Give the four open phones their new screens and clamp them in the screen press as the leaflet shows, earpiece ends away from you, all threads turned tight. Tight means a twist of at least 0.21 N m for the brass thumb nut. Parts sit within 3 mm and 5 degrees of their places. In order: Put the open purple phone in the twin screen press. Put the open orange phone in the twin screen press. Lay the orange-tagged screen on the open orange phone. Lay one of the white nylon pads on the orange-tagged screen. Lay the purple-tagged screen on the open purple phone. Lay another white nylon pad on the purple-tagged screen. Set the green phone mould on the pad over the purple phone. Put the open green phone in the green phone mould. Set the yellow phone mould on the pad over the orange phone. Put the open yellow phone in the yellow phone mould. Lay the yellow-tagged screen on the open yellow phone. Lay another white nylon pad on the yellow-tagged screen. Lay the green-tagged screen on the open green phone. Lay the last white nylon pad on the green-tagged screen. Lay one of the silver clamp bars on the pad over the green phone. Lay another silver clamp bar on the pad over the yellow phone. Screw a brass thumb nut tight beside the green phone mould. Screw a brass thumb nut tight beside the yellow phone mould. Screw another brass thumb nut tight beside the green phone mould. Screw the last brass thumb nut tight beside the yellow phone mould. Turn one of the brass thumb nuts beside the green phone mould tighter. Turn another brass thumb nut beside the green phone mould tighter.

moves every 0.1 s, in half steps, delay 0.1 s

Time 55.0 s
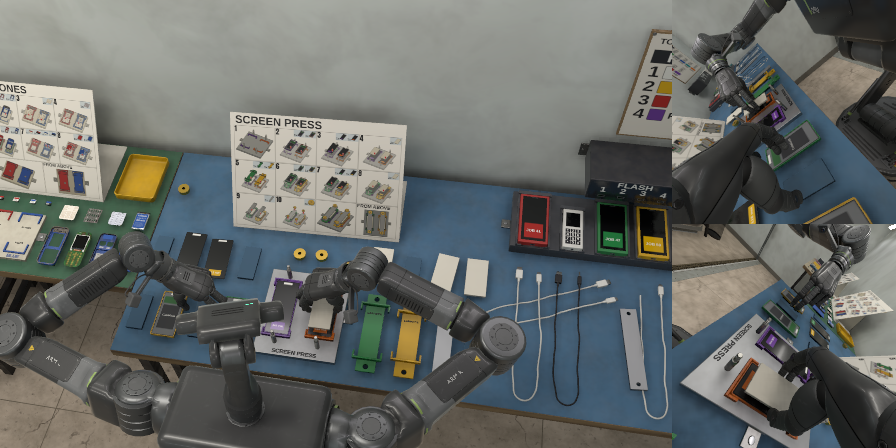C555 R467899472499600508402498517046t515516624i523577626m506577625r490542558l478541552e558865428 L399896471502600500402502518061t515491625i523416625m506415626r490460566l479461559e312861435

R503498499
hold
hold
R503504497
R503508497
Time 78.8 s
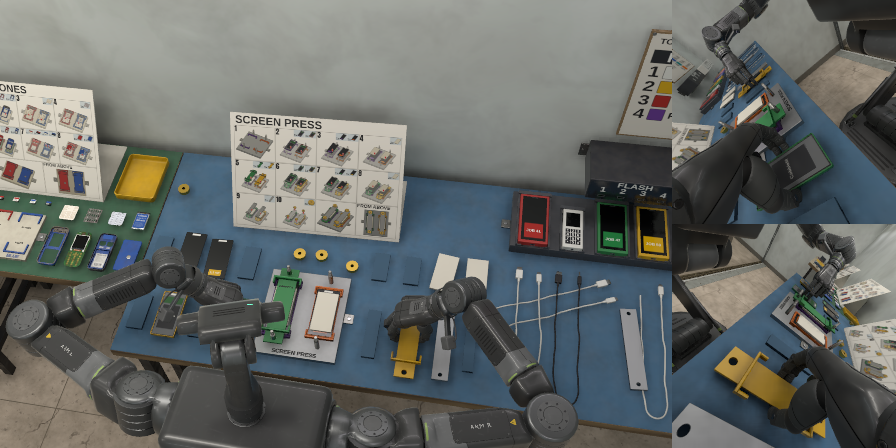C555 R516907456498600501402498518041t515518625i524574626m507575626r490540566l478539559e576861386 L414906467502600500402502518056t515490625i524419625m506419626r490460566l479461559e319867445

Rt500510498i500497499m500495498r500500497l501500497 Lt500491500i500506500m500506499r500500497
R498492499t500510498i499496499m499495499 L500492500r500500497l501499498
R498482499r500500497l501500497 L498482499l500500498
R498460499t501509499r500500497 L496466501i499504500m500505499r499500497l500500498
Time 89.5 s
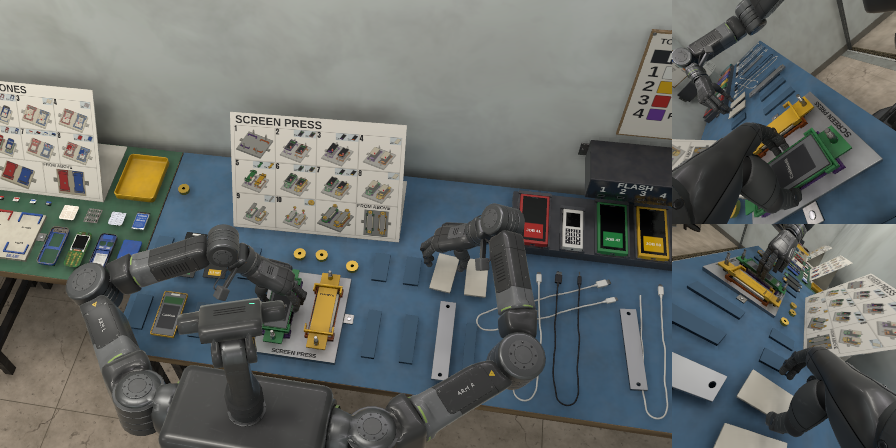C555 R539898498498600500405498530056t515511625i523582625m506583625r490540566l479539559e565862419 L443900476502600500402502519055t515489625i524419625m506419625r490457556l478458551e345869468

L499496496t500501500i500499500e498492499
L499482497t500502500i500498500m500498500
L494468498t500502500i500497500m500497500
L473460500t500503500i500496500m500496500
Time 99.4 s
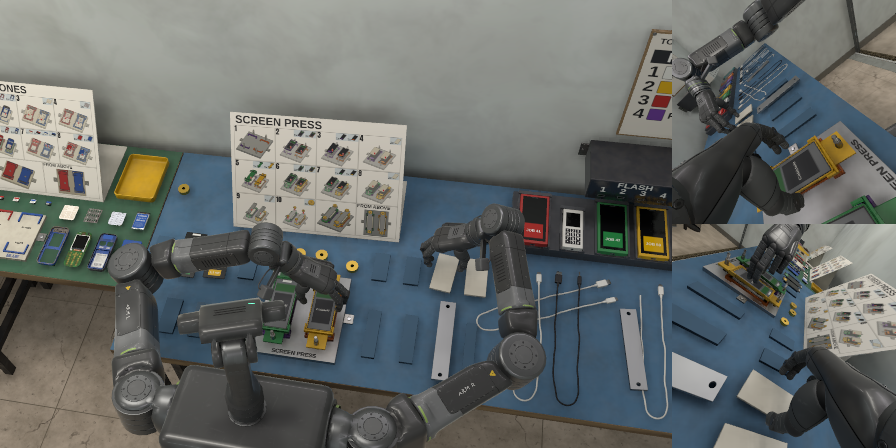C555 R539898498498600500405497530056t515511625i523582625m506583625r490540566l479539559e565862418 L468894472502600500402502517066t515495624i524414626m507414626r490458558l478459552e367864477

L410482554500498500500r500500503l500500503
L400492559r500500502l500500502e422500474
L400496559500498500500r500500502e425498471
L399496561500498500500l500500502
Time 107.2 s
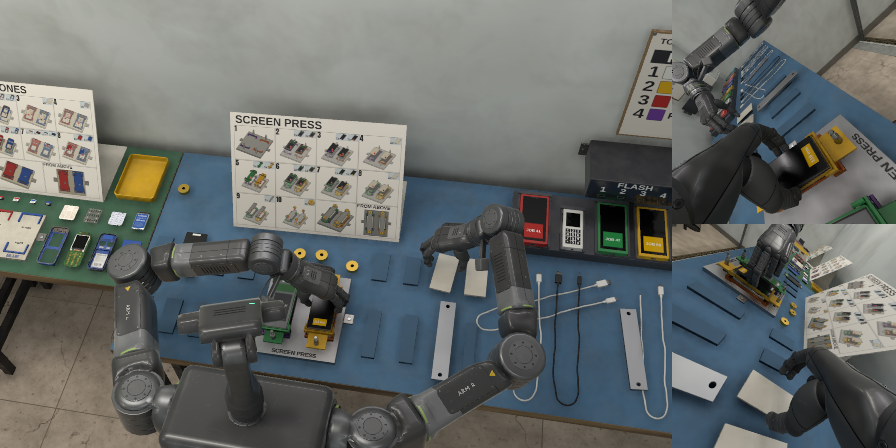C555 R539898498498600500405498530056t515511625i523582625m506583625r490540566l479539559e565862418 L468897472504600508402502517053t515488624i523420625m507420625r490460562l479460557e367865477

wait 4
L496498499
hold
hold
hold
Lt501499500i500501500
Lt500501500i500501500m500501500
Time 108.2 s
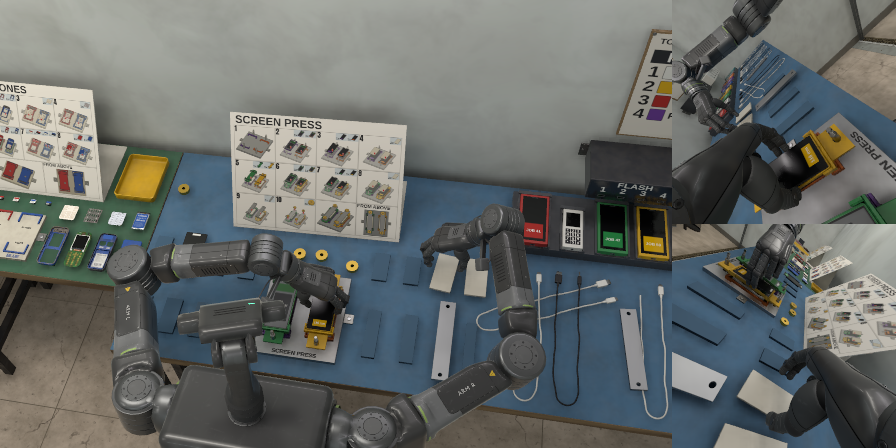C555 R539898498498600500405498530056t515511625i523582625m506583625r490540566l479539559e565862418 L468898472504600508402502518053t515488624i523420625m507420625r490460562l479460557e366866477

Li500499500m500499500
L497496497t500502500i500498500m500498500
L497484497t500502500i500497500m500497500
L494468500i500497500m500497500
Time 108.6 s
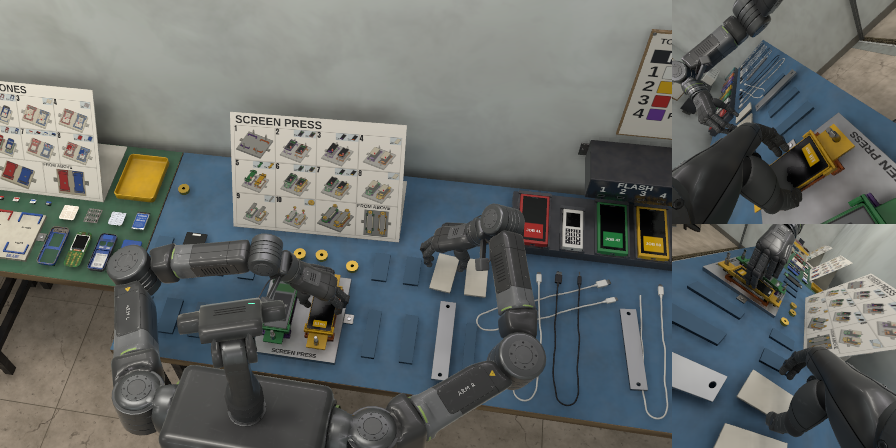C555 R539898498498600500405498530056t515511625i523582625m506583625r490540566l479539559e565862418 L468898472504600508402502518056t515489624i523419625m507419625r490460562l479460557e366866477

L478460510m500497500r500500502l500500501
L456462522
L428474536i500499500r500500502l500500502
L408486547r500500502
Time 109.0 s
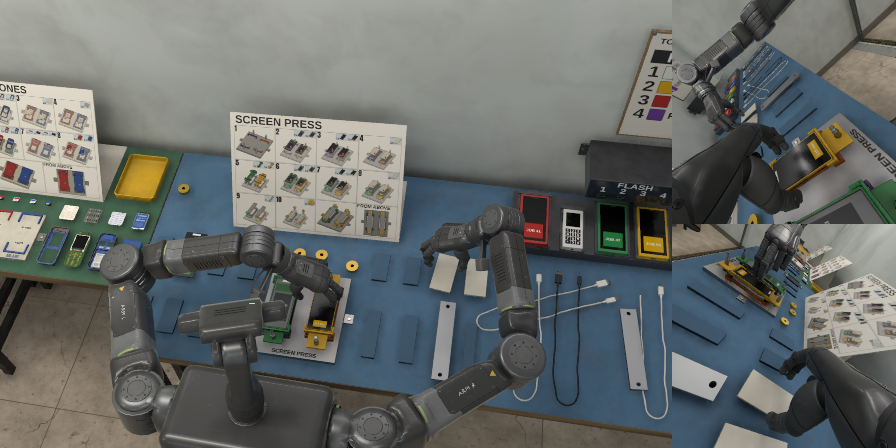C555 R539898498497600500405497530056t515511625i523582625m506583625r490540566l479539559e565862418 L463892475504600508402502518060t515491624i523417625m507416625r490460564l479460558e364863476

L396496551498500499500l500501501
L394498553497500501500
L395498553496500501500e426500462
L398498552496500501500
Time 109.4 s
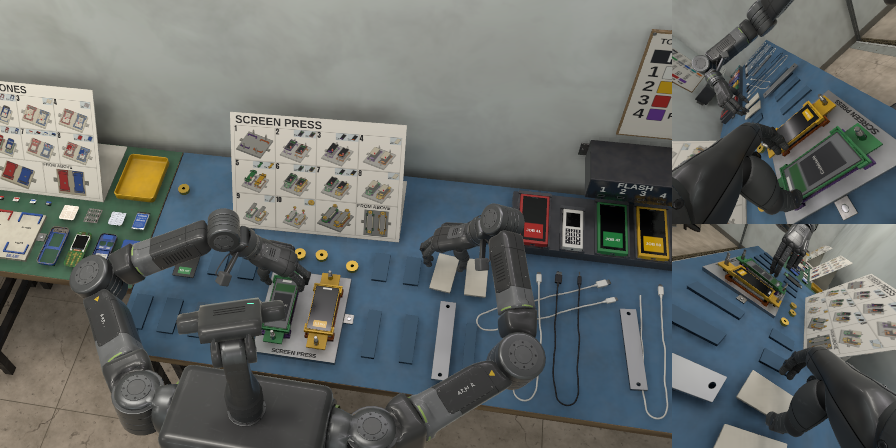C555 R539898498498600500405498530056t515511625i523582625m506583625r490540566l479539559e565862418 L444891485504600507402503518060t515491624i523416625m507415625r490460566l478461559e348864470

L395498553496500501500l501500501
L395498553
L395498553497500503500
L395500553495500503500
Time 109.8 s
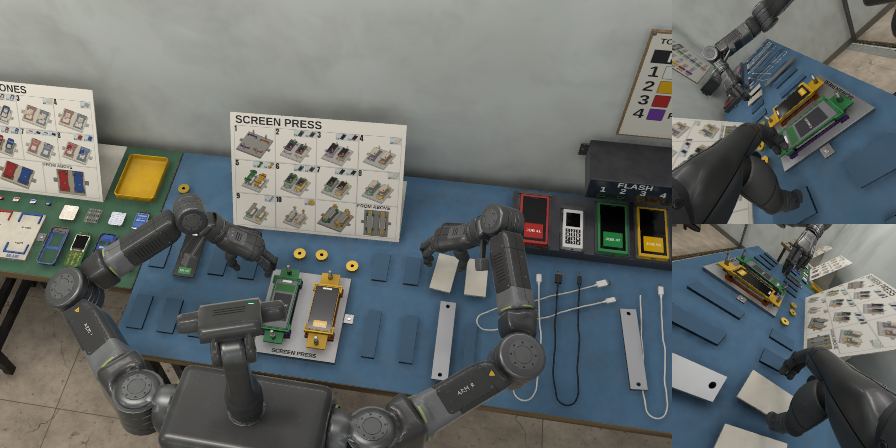C555 R539898498498600500405498530056t515511625i523582625m506583625r490540566l479539559e565862418 L424891495504600505402503518060t515491624i523416625m507415625r490460566l479461560e336864463

L398498552e470492476
L397498554496500501500
L395498553
L395500553497500503500
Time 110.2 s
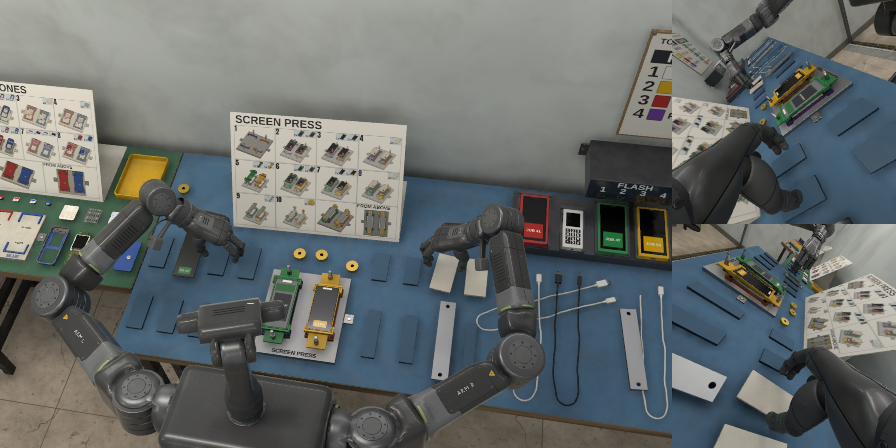C555 R539898498498600500405498530056t515511625i523582625m506583625r490540566l479539559e565862418 L405891505503600502402503518060t515491624i523416625m507415625r490460566l479461560e330864458

L400508551497500503500
L410516545
L438530531
L466538517
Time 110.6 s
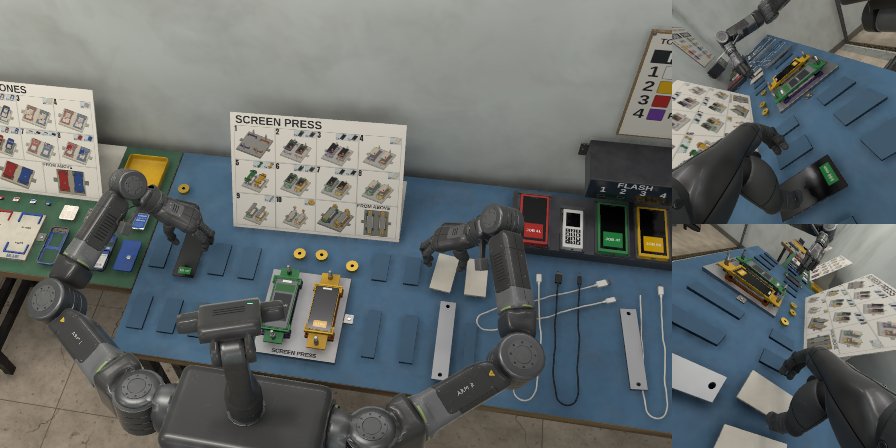C555 R539898498498600500405498530056t515511625i523582625m506583625r490540566l479539559e565862418 L386893515503600500402503518060t515491624i523416625m507415625r490460566l479461560e328864456

L488530505
hold
hold
hold
hold
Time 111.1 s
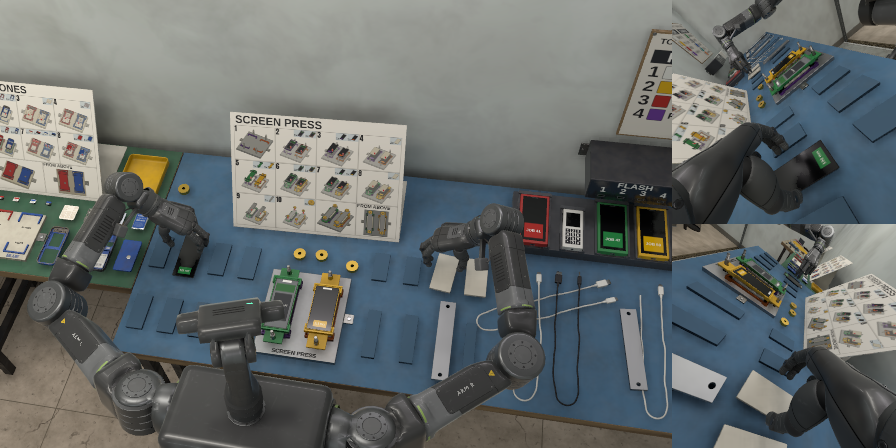C555 R539898498498600500405498530056t515511625i523582625m506583625r490540566l479539559e565862418 L384898516502600500402502518060t515491624i523416625m507415625r490460566l479461560e328866456

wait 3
R501518498503500499500 L505510497e500498500
R501538496 L508524496
R504546495 L508534496
R501534496 L503534497
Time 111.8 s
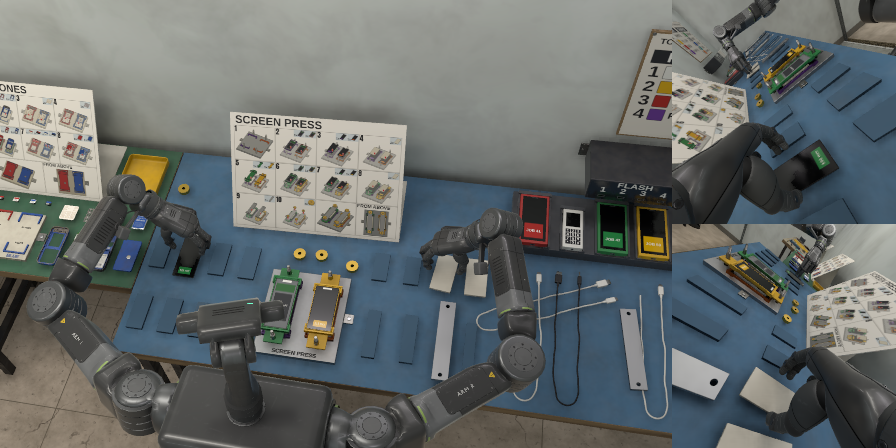C555 R539903498498600501405498530056t515511625i523582625m506583625r490540566l479539559e566864418 L385901516502600500402502517060t515491624i523416625m507415625r490460566l479461560e328865456

R501518498 L501530498
L499528497
L499518497
hold
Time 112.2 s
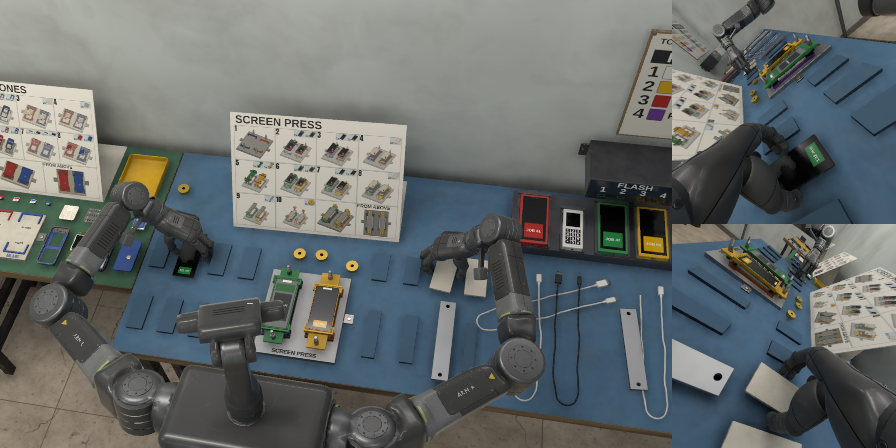C555 R539906498498600501405498530056t515511625i523582625m506583625r490540566l479539559e566866417 L385907516502600500402502517060t515491624i523416625m507415625r490460566l479461560e328868455

hold
L500502500498502499500
hold
hold
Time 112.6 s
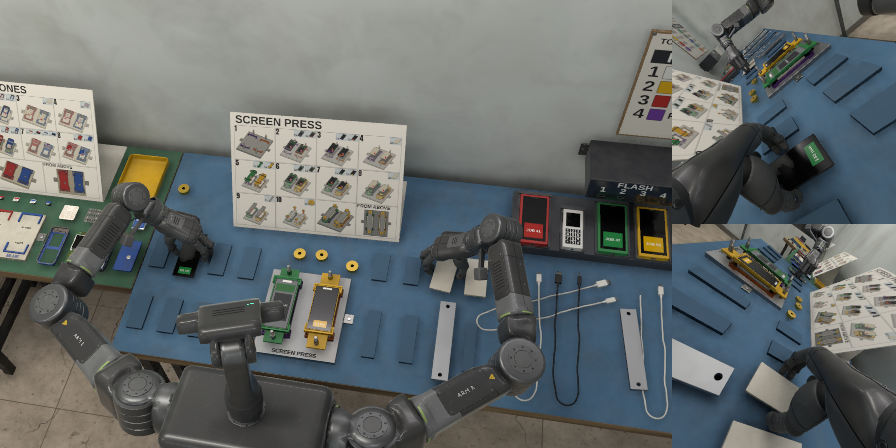C555 R539906498498600501405498530056t515511625i523582625m506583625r490540566l479539559e566866417 L385907516502600500402502518061t515491624i523416625m507415625r490460566l479461560e328868455

L499502497
Rt500504500i500495500m500495500 L499500497t500495500i500505500m500505500
L499498497
Rt500504500i500495500m500495500 L499496497i500505500m500505500
Rt500504500i500495500m500495500 Lt500495500i500505500m500505500
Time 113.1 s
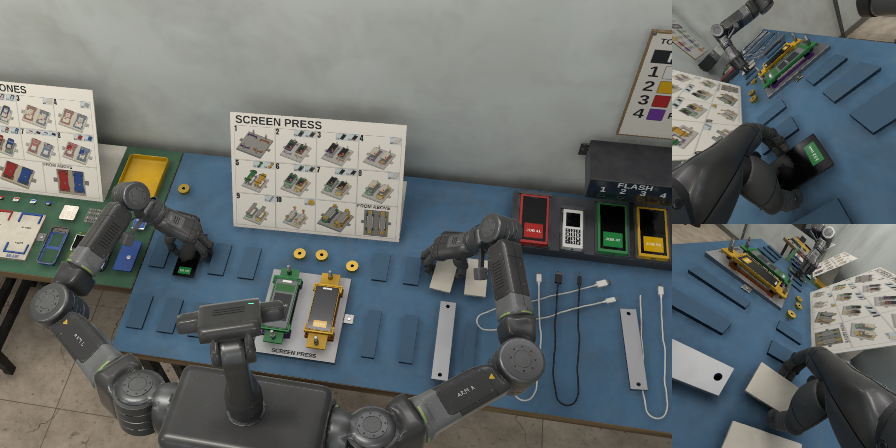C555 R539907498498600501405498530049t515514625i523578625m506579625r490540566l479539559e566866417 L385907516502600499402502518055t515490624i523420625m507420625r490460566l479461560e328868456

R501492498t500500499i500499500m500495500 L501490498t500495500i500505500m500505500
R501482498t500503500m500499500 L501480498t500499500i500500501m500501500
R501470498r500500498l500501499 L499472497t500497500r500500499l500500498
R499464497t500505500i500499500l500501498 L499470497r500500498
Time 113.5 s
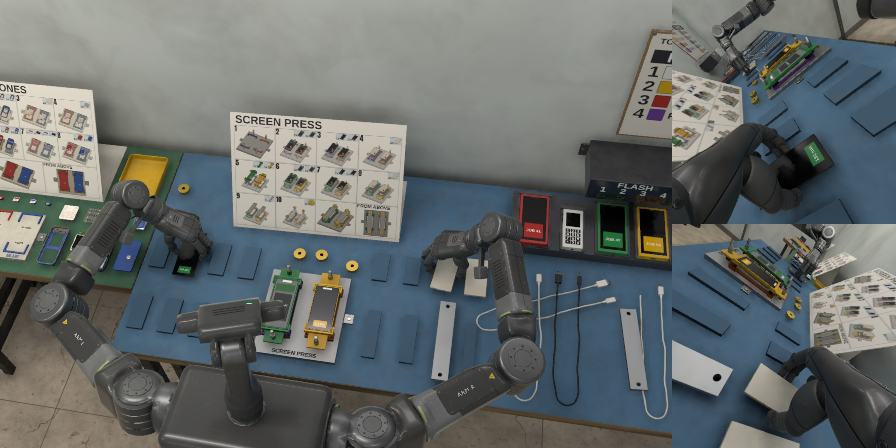C555 R539906498498600501405498530048t515513624i523577625m506576626r490540566l479539559e566865417 L385906516502600499402502518052t515489624i524422626m507422626r490460566l479461560e328868456

R499470497i500498500m500499499r500500498e500482506 L499476497t500495500i500502499m500502499r500500497l500500498
L501484498t500496500i500503499l500500498
R501494498m500497499r500501498l501500499
hold
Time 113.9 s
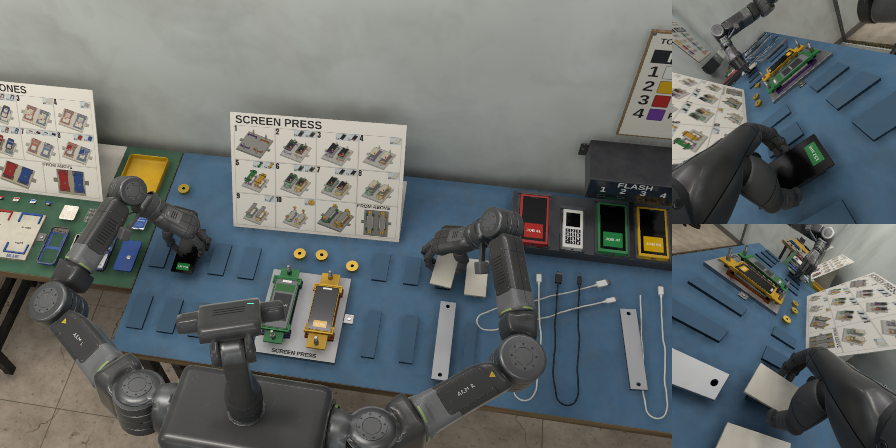C555 R539900498498600501405498530047t515515625i523577626m506578625r490540564l478540557e566862417 L385902516502600499402502518052t515488625i524421625m507421625r490460563l479461557e328867456

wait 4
R501498496
hold
hold
hold
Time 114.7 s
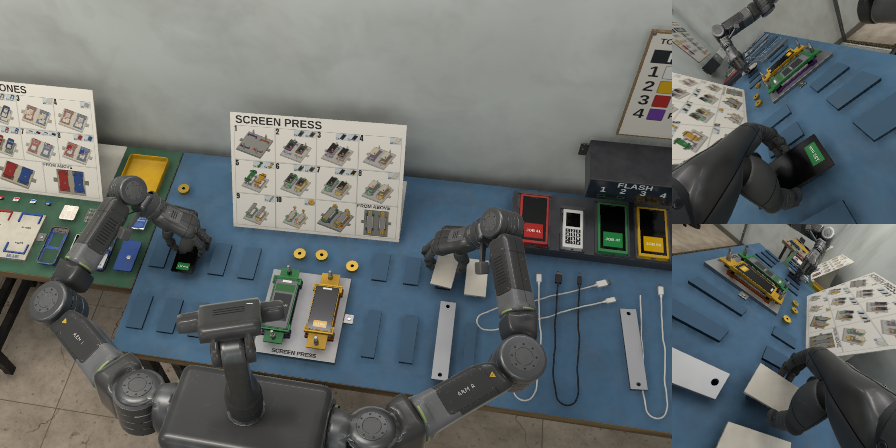C555 R539901498498600501405498530047t515515625i523577626m506577625r490541562l479540557e566862417 L385902516502600499402502518052t515489625i524422625m507422625r490460563l479461557e328867456

L503468497
L511438491
L540424473e501472504
L568440450502500501500
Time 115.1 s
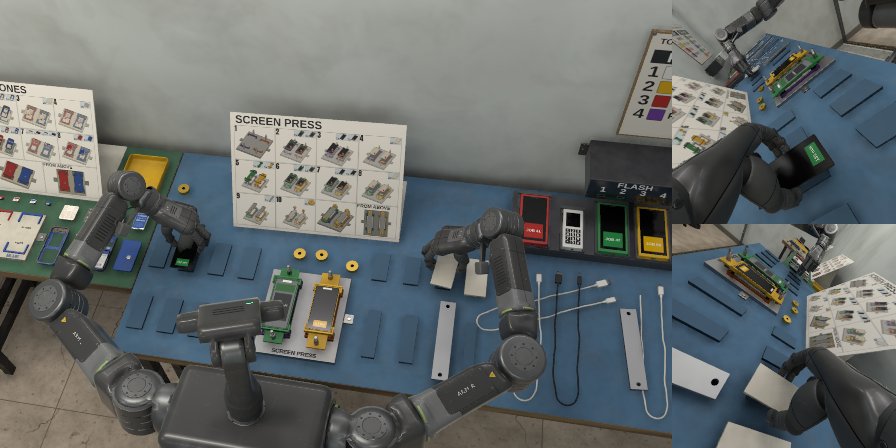C555 R539901498498600501405498530047t515515625i523577626m506577625r490541562l479540557e566863417 L385897516502600499402502518052t515489625i524422625m507422625r490460563l479461557e329865456

L591466436
L597486432503500499500
L602496429503500499500
L602498429
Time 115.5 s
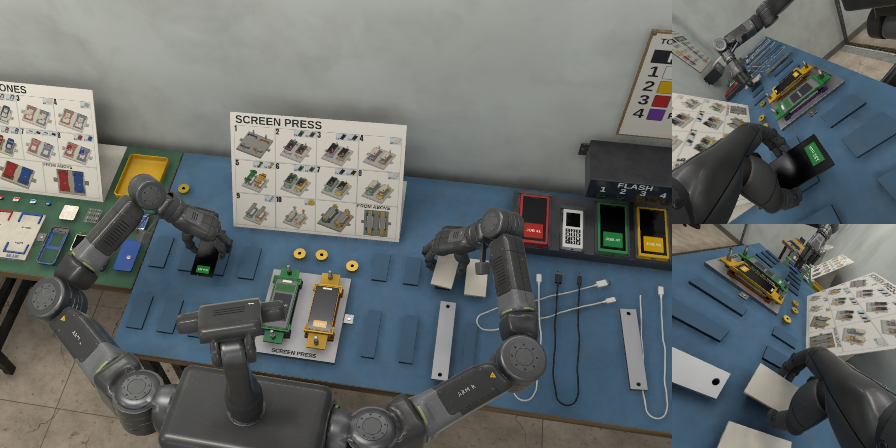C555 R540901498498600501405498530047t515515625i523577626m506577625r490541562l479540557e566863417 L403889504502600501402502518052t515489625i524422625m507422625r490460563l479461557e329863457

L602498429503500499500e521500519
L602498427503500497500e528498523
L600496428e535496528
L600498428503500499500e546500535
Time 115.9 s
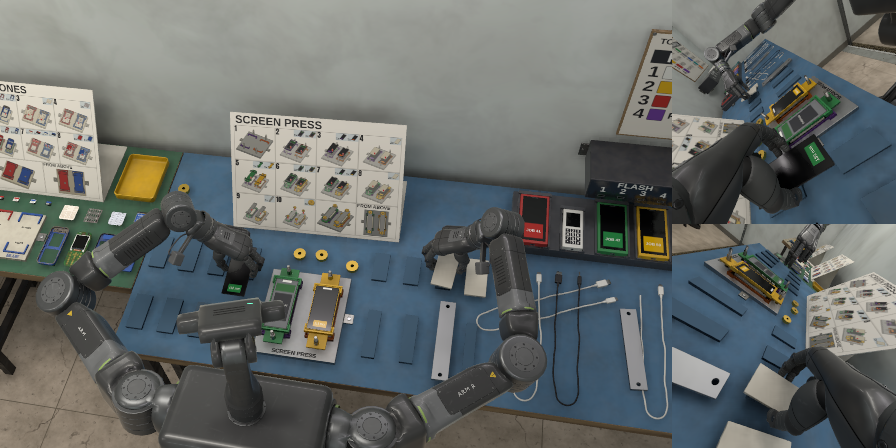C555 R540900498498600501405498530047t515515625i523577626m506577625r490541562l479540557e566862417 L423889491502600503402502518052t515489625i524422625m507422625r490460563l479461557e333863460

L599504432503500499500e553500537
L591512436e556504536
L567524454e541510523
L539534470
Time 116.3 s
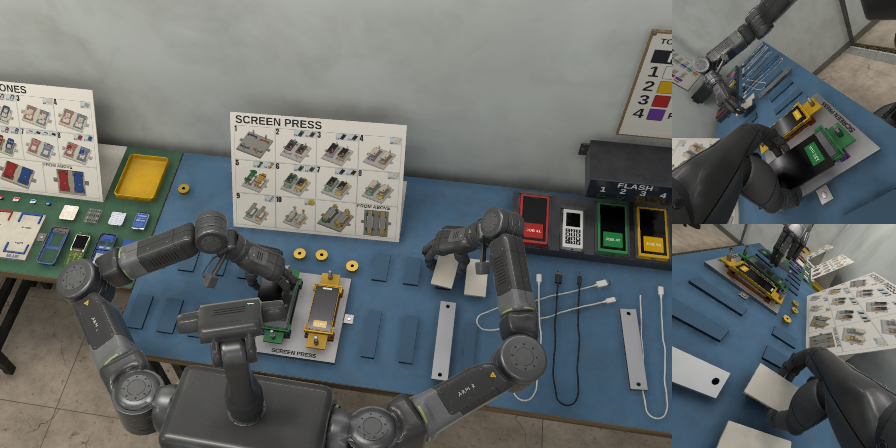C555 R540901498498600501405498530047t515515625i523577626m506577625r490541562l479540557e566862417 L441891478503600504402502518052t515489625i524422625m507422625r490460563l479461557e342863467

L515526486501500498500
hold
hold
hold
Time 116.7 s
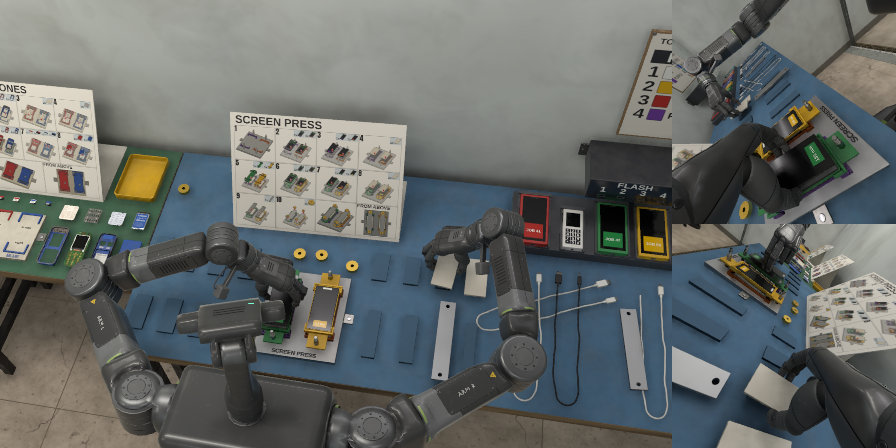C555 R540901498498600501405498530047t515515625i523577626m506577625r490541562l479540557e566862417 L445895476503600504402502518052t515489625i524422625m507422625r490460563l479461557e346865469

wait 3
L496498501
hold
Rt501504499m500499500
hold
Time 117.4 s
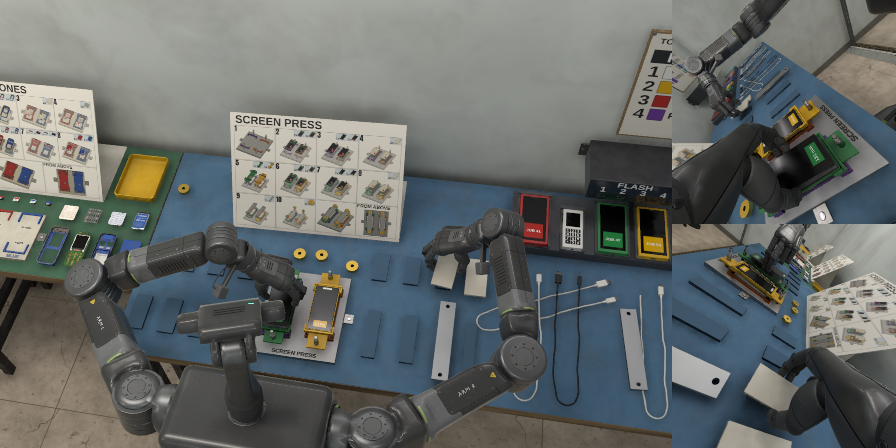C555 R540901498498600501405498530047t515515625i523577626m506577625r490541562l479540557e566862417 L444895476503600504402502518052t515489625i524422625m507422625r490460563l479461557e345865468

hold
L496506499500502500500
L496512499
L496516499
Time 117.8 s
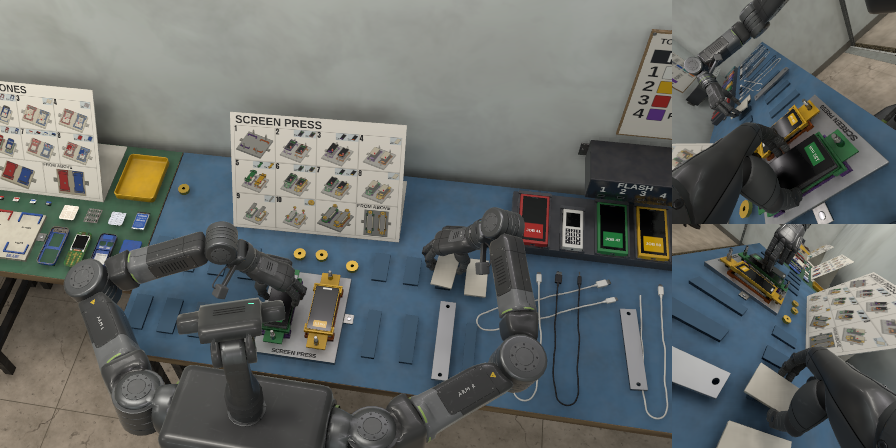C555 R540901498498600501405498530047t516515624i523577626m506577625r490541562l479540557e566862417 L444896476503600504402502519052t515489625i524422625m507422625r490460563l479461557e345865468

L498514499
L499508497
L499502497
hold
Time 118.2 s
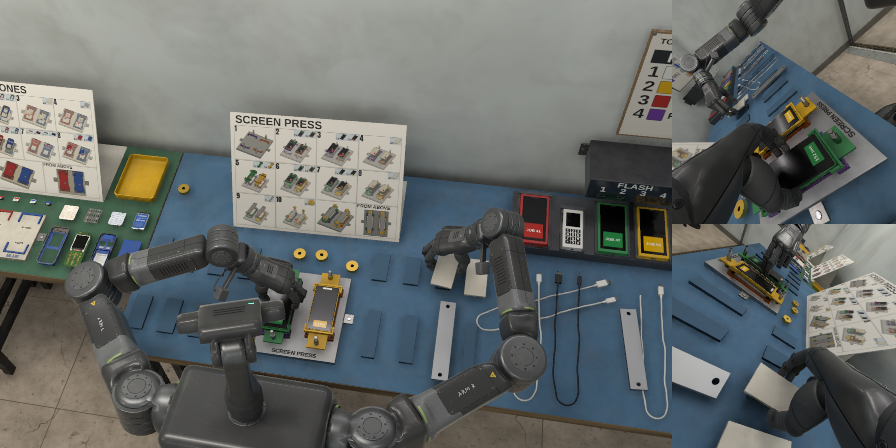C555 R540901498498600501405498530047t516515624i523577626m506577625r490541562l479540557e566862417 L444898476503600504402502519052t515489625i524422625m507422625r490460563l479461557e345867468

hold
Rt500507500i500496500m500496500r500500499l500500499 Lt501498500i500501500m500501500
R498498499500502500500i500495499r500501498l500500498 L499498497500502500500t501500500i500501500m500501500
Rt500508499m500496499r500500497l500500498 Lt500501500i500499500m500499500
R497494497500500500500l500500498 L499496497500500500500t500502500i500498500m500498500
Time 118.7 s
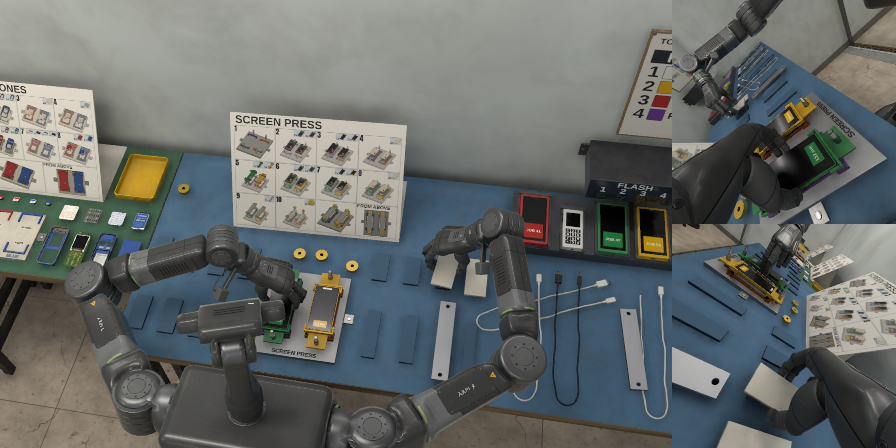C555 R540901498498600501405498531046t515515625i524577626m506577626r490541561l479540556e566862417 L444898476503600504402502519053t516489625i524422625m507422625r490460563l479461557e345867468

R487478494r499501498l500501498 L499484497t499502500i500497500m500497500
R472462489503496499500 L499468497t500503500i500497500m500497500
R442462478503494499500 L494452500t500501500i500496500m500496500r500500501l500500501
R412474466503494499500 L487448502t500499500r500500502l500500502
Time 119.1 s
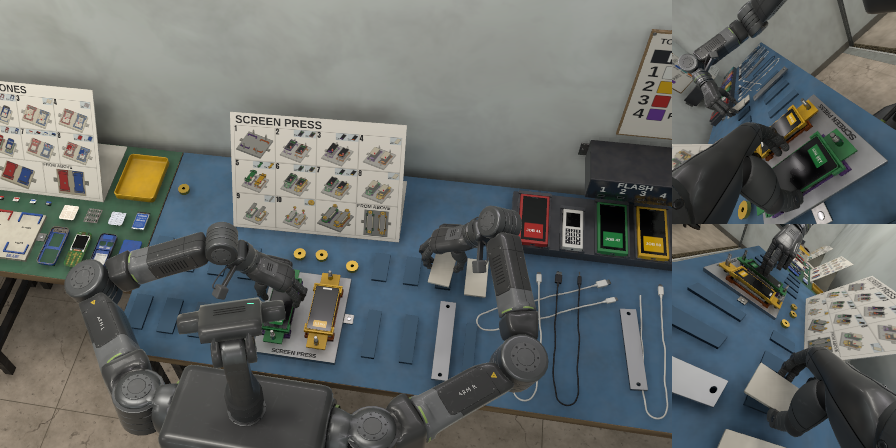C555 R537897497498600502404498530046t515515624i524576625m506576625r490542559l478541553e566861417 L444895476503600504402502519059t515492625i524418625m507418625r490460563l479461557e345866468

R391488460503494499500 L465452512499496502500
R383494457504494499500r500500499l500500499 L443460520497492501500r500500502l500500502
R383496457504494501500e504498495 L427474526497490501500
R384498456504494501500e498498506 L418486527497488501500e441490461
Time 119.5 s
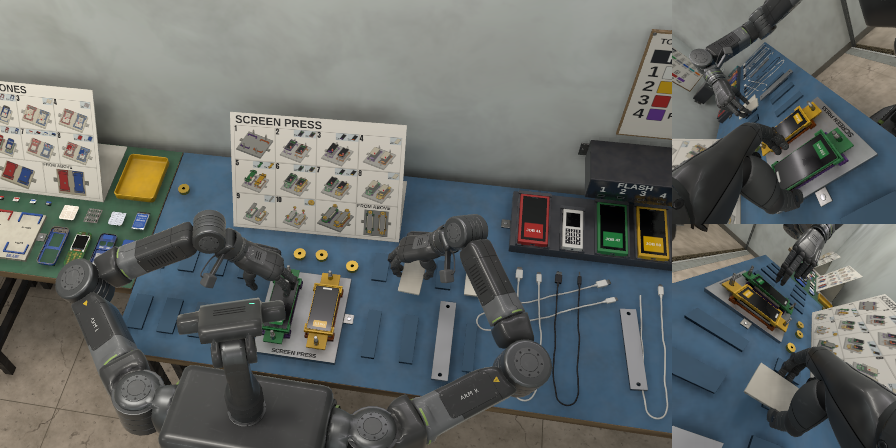C555 R520895491499600504403498526046t515515624i524576625m506577625r490542558l478541553e568862414 L439887478502600504401502517060t515491625i524416625m507416625r491460565l479461559e342862467

R384498456504492501500e493500515 L416494528497488501500
R386498456504492499500e487502523 L415496530497486501500
R384498456e482500532 L417500531497486503500
R385496458504494501500e478498537 L417498531497488503500
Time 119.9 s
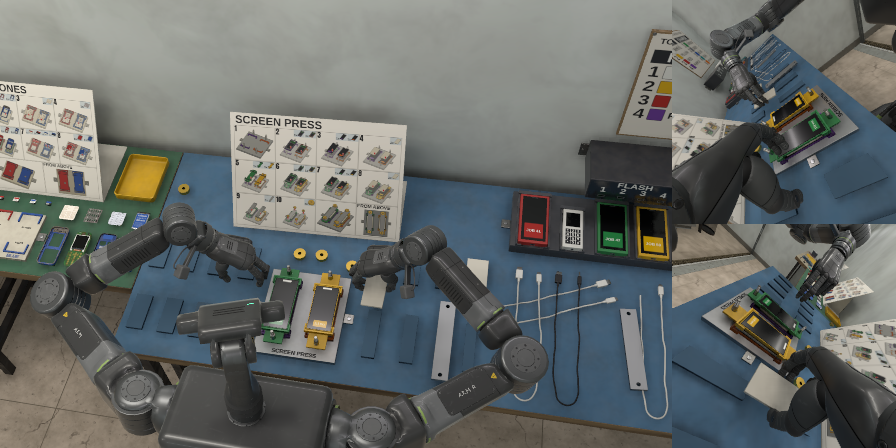C555 R498895483499600506402498522046t515515624i524576625m506577625r490542558l478541552e567862416 L423886484502600502400502509060t515491625i524416625m507416625r491460566l479461559e331861459

R387498459504494501500 L422500528497490503500
R393498460504494501500 L430498524497490501500
R411500464 L444498518
R435500473500498500500 L458498514
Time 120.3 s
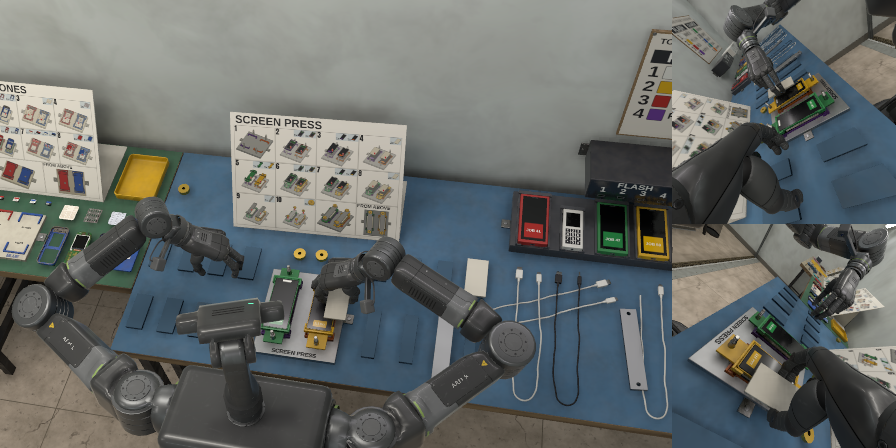C555 R474895474499600509402498518046t515515624i524576625m506577625r490542558l478541552e562861424 L407886490500600500400500501060t515491625i524416625m507416625r491460566l479461559e323860451

R465500485 L477498507
hold
hold
R503498497
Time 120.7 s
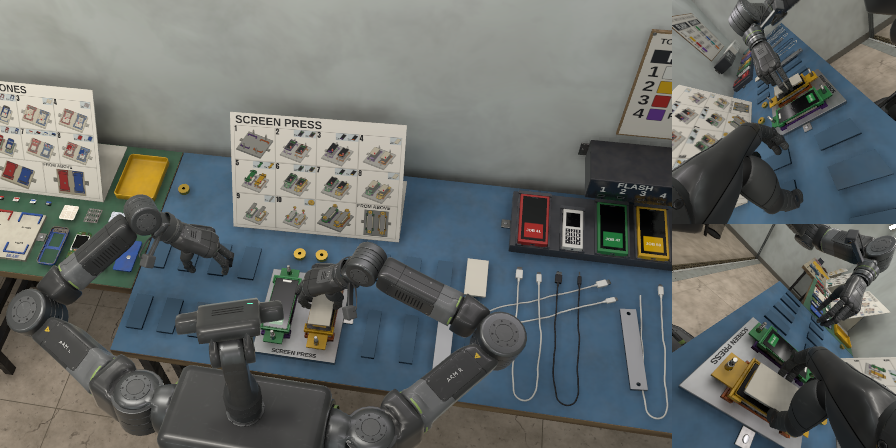C555 R467895472500600508402498517046t515515624i524576625m506577625r490542558l478541552e558861429 L402886492500600500400500500060t515491625i524416625m507416625r491460566l479461559e321860449

hold
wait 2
L505496497
hold
hold
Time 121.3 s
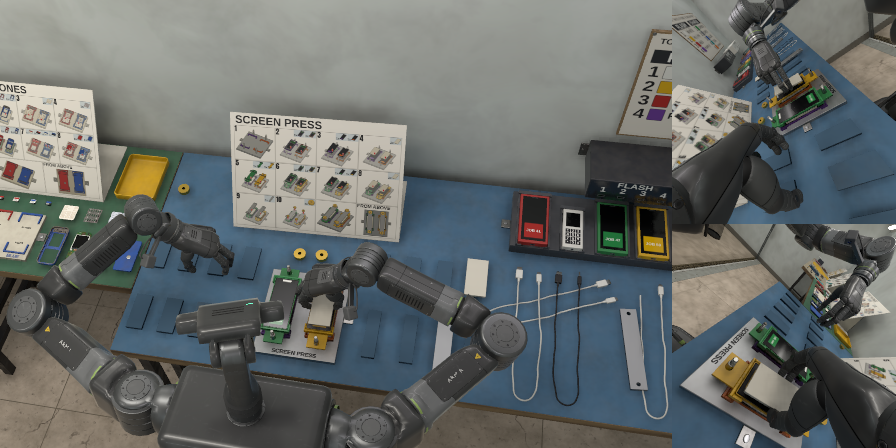C555 R468895472499600508402498517046t515515624i524576625m506577625r490542558l478541552e558861429 L403886492500600500400500500060t515491625i524416625m507416625r491460566l479461559e321860449

hold
R502502501
R502506501499500502500
R502512501
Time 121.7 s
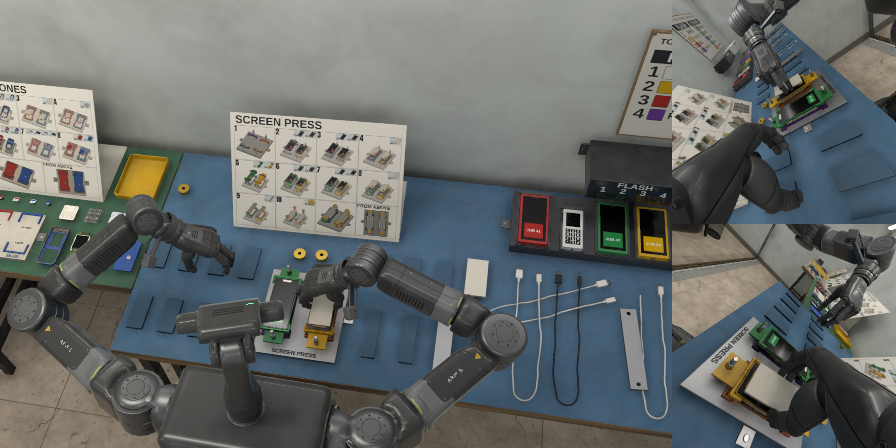C555 R468896472499600508402498517046t515515624i524576625m506577625r490542558l478541552e558861429 L403886491500600500400500500060t515491625i524416625m507416625r491460566l479461559e321860449

R501516498
hold
hold
R501500496
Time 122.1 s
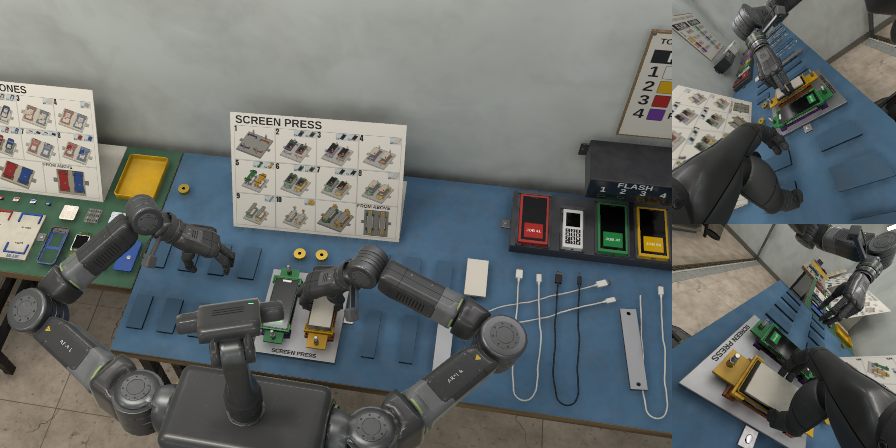C555 R468898472499600508402497517046t515515624i524576625m506576625r490542558l478541552e559863428 L403886491500600500400500500060t515491625i524416625m507416625r491460566l479461559e321860449

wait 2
Rt500504500i500498500m500498500
R501500496500502500500t501500500i500500501m500499500
Rt500499500i500501500m500501500
R501498496500500500500t500499500i500502500m500502500
R501484498t500498500i500503500m500503500
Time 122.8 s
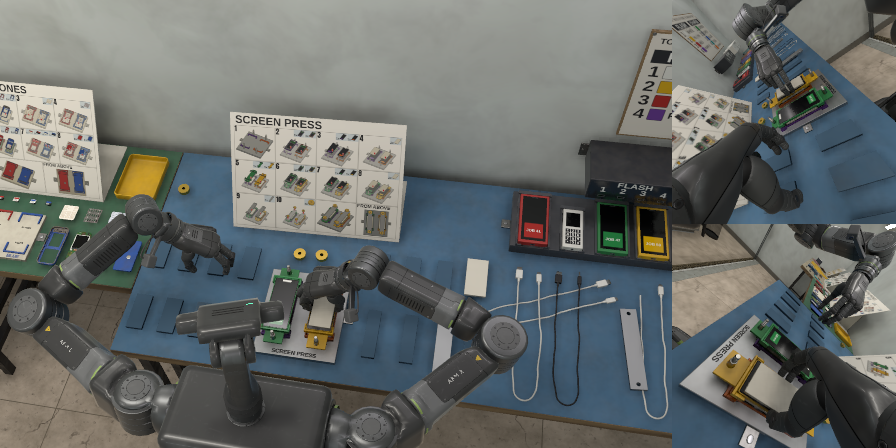C555 R468898472498600508402497518049t515513624i524577625m506577625r490542558l478541552e559863428 L403886491500600500400500500060t515491625i524416625m507416625r491460566l479461559e321860449

R504470499t500497500i500503500m500504500
R522460505i500504500m500505500r500499502l500500501
R547462510m500503500r500500502l500499504 L501498496
R576474517r500497504l500499503e526486464
